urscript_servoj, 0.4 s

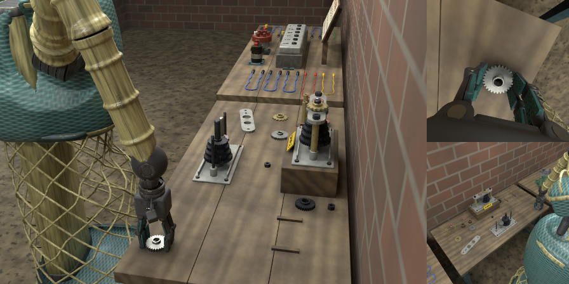R joints 153 44 -35 123 -56 -17 -79, 416 -610 18, -1 2 -100, -99 13 1, 53. Torso joints 648. Base. Camera 663 -1577 784, -8 89 -44, 100 8 -3
servoj([2.6766, 0.7682, -0.6112, 2.1442, -0.9855, -0.3028, -1.3855])
rq_move(134)
set_torso([0.648])
set_base([0.000, 0.000, 0.0000])

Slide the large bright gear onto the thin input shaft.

servoj([2.7684, 0.7332, -0.6201, 2.1809, -0.9527, -0.3673, -1.3976])
rq_move(169)
set_torso([0.649])
set_base([0.000, 0.000, -0.0003])
